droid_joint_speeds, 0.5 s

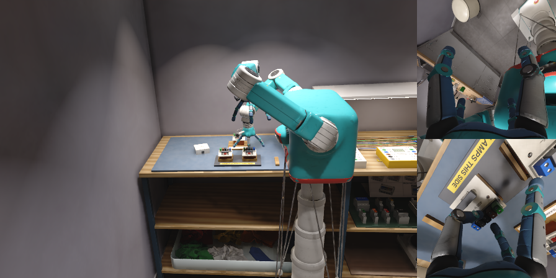R joints 48 96 -74 132 -103 65 -38, 288 -415 95, -1 -4 -100, -2 -100 4, 22, tips 0 -16 121, 87 0 116, 0 19 122, -84 0 118. L joints 125 27 -74 100 -50 115 9, 272 60 426, 1 50 -87, -1 -87 -50, 126, tips 0 73 123, 73 0 123, 0 -73 123, -73 0 123. Torso joints 535. Base. Camera 272 1370 864, 13 -92 -37, -99 -11 -7

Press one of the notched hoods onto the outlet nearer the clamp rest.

[0.10, 0.12, 0.09, 0.07, 0.19, 0.10, -0.07, 0.79, 0.000, -0.003, 0.002, 0.010, 0.000, -0.010, 0.000, 0.000, 0.000, -0.015, 0.000, -0.010, 0.00, 0.00, 0.00, 0.00, 0.00, 0.00, 0.00, 0.00, 0.000, 0.000, 0.000, 0.000, 0.000, 0.000, 0.000, 0.000, 0.000, 0.000, 0.000, 0.000, 0.000, 0.000, 0.000, 0.000]
